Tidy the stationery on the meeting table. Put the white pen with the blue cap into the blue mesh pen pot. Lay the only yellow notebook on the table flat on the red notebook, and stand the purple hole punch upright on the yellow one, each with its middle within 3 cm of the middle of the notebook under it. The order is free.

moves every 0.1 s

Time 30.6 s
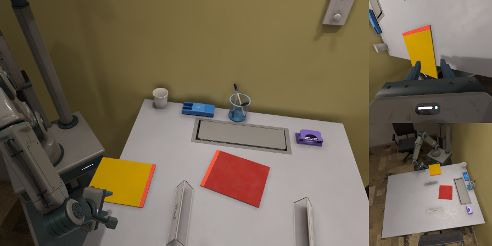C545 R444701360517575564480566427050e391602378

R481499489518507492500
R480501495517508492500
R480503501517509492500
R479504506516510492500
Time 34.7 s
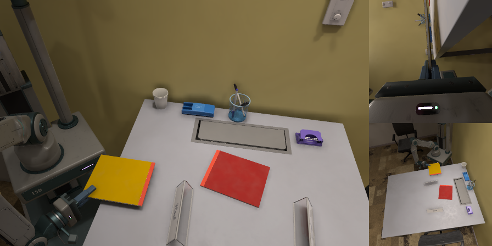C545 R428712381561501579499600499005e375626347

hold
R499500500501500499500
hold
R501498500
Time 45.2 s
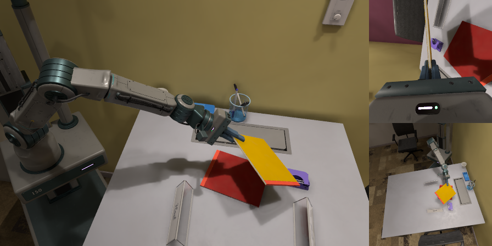C545 R553677404586548482449584482005e423612398

R497506510500519496500e512505515
R496507510500519495500
R496508510499518495500
R496509510499518495500
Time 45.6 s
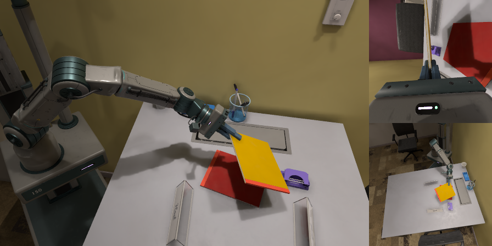C545 R551680408581543460451587495005e429615404

R496508509499518494500
R496510510499518494500
R495508510499517494500
R495508509499515495500
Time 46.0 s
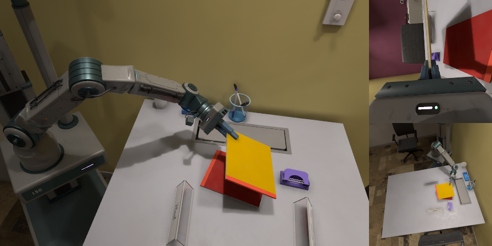C545 R550684412572537441458591506005e436621412

R496506507499512496500
R497504504499508497500
R499501502499504498500
R499500500
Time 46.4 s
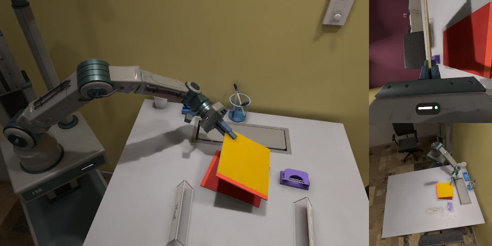C545 R549685413567534434462592509005e440625417

hold
hold
R501508504499504499500
R501517508499508498500
R502528512499511497500
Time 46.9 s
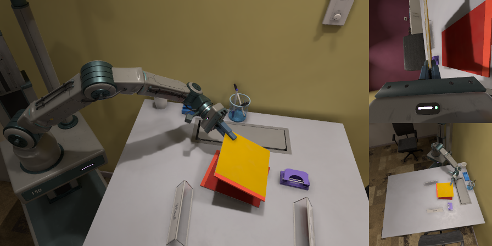C545 R549689415563533430463592511005e442628420

R501530511499511496500
R501530508499507497500
R501526504
R500519500
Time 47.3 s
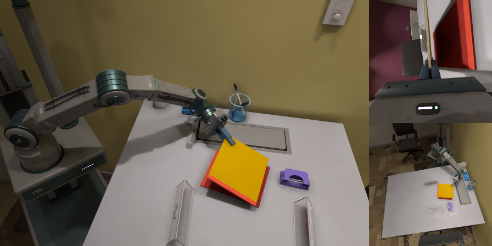C545 R550700418557530424468594514005e449639425

R499514500
R499508500
hold
R500500500
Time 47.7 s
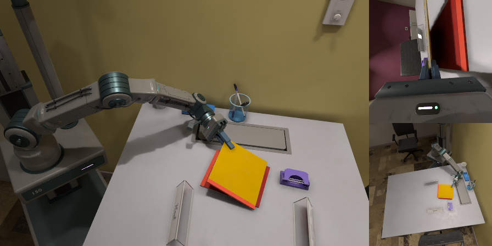C545 R549704418557531424468594514005e450641425

hold
hold
R500499500500501500513
hold
hold
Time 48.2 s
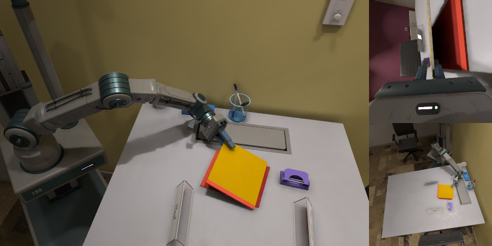C545 R550704418556531423468594514018e450642426

hold
R499500500501500500504
R499502500504500500500
R499504499508501501509
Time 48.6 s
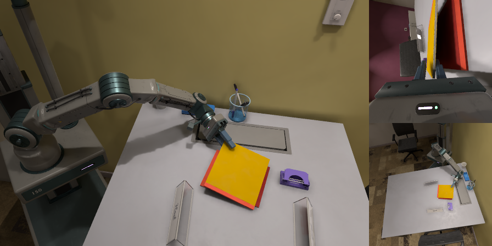C545 R549705418556532424468593516022e450641425

R499507498512502502500
R498509497515503502511
R497510498516503502500
R495508500514502502500
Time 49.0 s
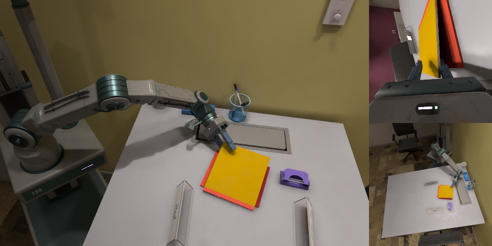C545 R549708417553547429467588534042e449640420

R492505505510501501500
R487503508506501500500
R485501512
R484498512501500500503
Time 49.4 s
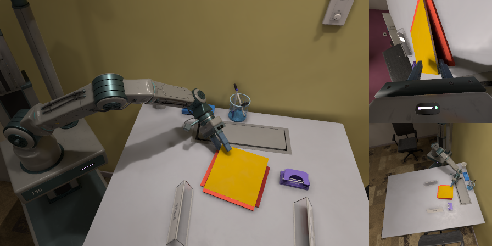C545 R544710420552554434467584543042e447637418

R484495513
R485486512500500501511
R487474511
R489462509500500500524
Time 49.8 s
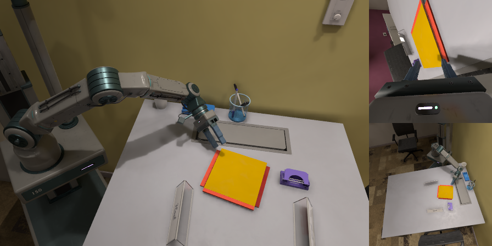C545 R539704425551555434466584543056e444631419

R492455506
R495455504500500500514
R497463502
R497475501
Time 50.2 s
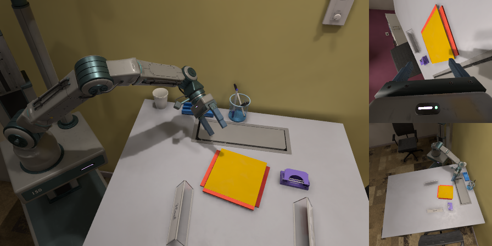C545 R536688427552555434466584543094e438623419

R499488500
hold
hold
hold
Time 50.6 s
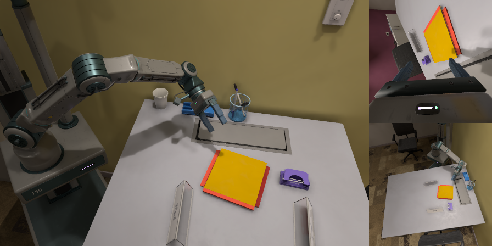C545 R536685427552555434466584543094e437621420

R504501497503501497500
R509502494506501495500
R515504491510502492500
R518504490513502490500
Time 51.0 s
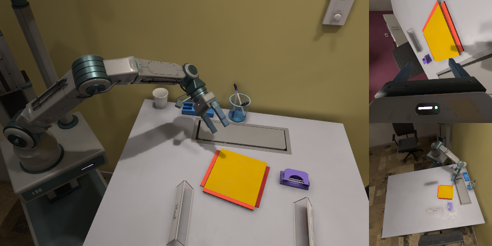C545 R539685425554556437472582550094e438622417

R520505489515502488500
R521504487515502487500
R521504487515502487500
R522505488515501488500
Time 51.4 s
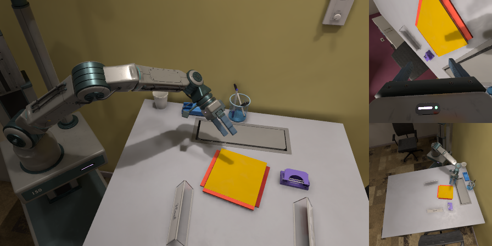C545 R547687420562559448487573567094e438624412

R521505487515501488500e502508481
R521505488516502487500e503509481
R521504487516502487500
R522503488515502487500
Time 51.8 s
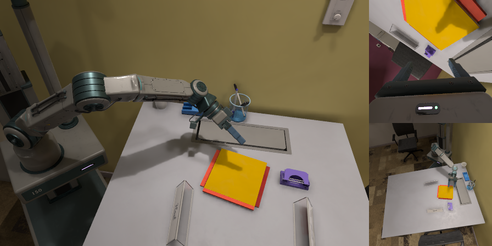C545 R556689416570558459500558581094e439627404

R522504487515502488500
R521504488515502488500
R521504487515502487500
R521503487515502487500
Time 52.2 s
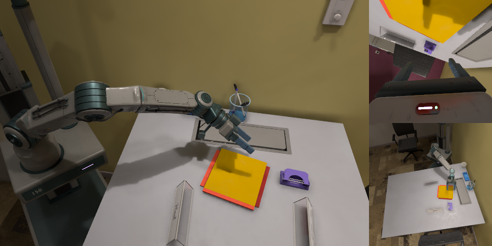C545 R565691411579553468511539591094e441631399

R521503487515502487500
R521502487515502487500
R522503487515501488500
R522506486515501488500
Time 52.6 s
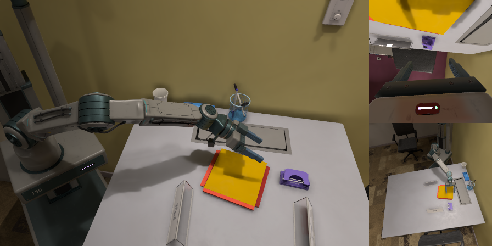C545 R574692406586545476519516597094e443638394

R523512484512502490500
R524521484509501492500
R524527484
R522529484502500498500
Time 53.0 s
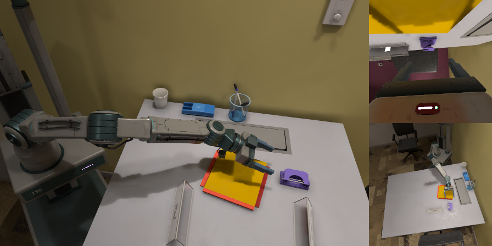C545 R583700399590539480521500598094e448651391

R518525488
R513520491
R506511494
hold
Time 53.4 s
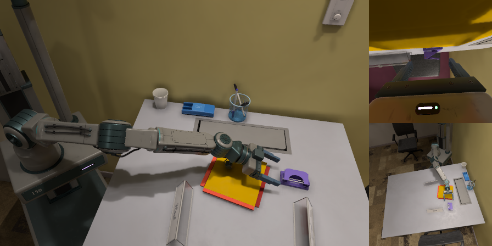C545 R589708395590538480521500598094e452661393

hold
hold
hold
R508504498
R516509496
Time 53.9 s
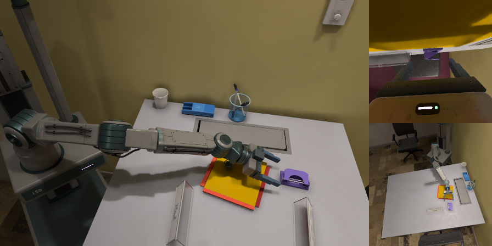C545 R590708395590538480521500598094e453663394

R519511496
R517507497
R516502497
R513505497
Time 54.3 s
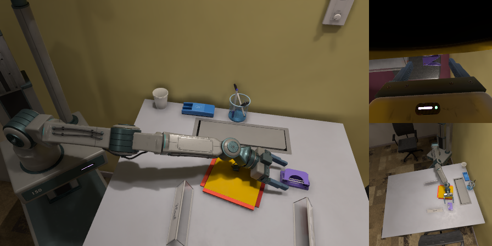C545 R597711394590538481521500598094e457676403

R507504496
hold
hold
R500500500500500500460
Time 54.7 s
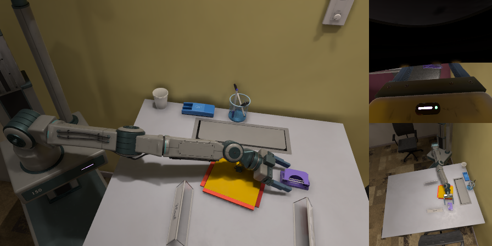C545 R599712393590538480521500598094e458683409

R500500500500500500460
R500500500500500500460
R500499499499500500460
R499500499500500500460
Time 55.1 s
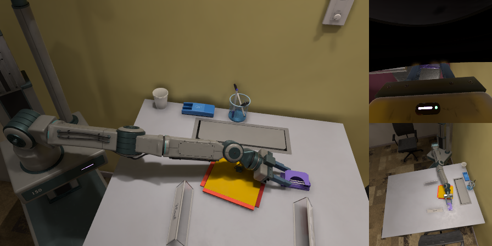C545 R599712393590538480521500598048e458684409

R499500500500500500490
R499499500500500500490
R498492502500500500490
R495485502
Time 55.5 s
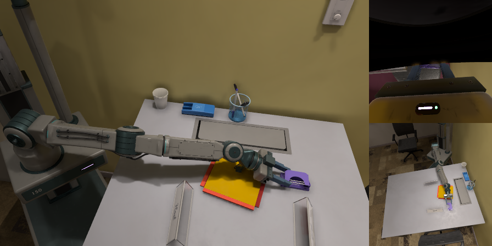C545 R599712393590538480521500598048e458681407

R493479501
R492481500
R495488501
hold
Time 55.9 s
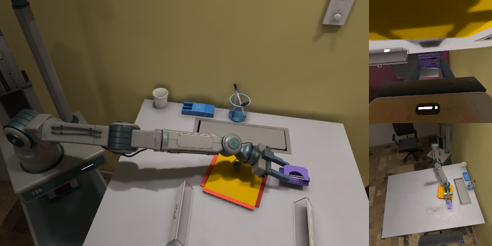C545 R596705393590538480521500598048e456670401

hold
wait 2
R500499500
hold
R500498500
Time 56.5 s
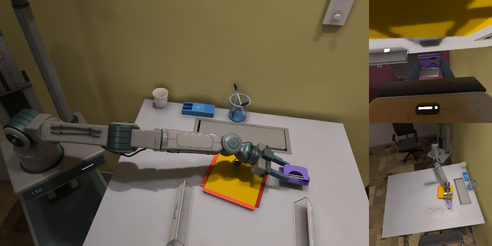C545 R596705393590538480521500598048e456670401

hold
hold
hold
R490493502500501499500
R477487503500503499500
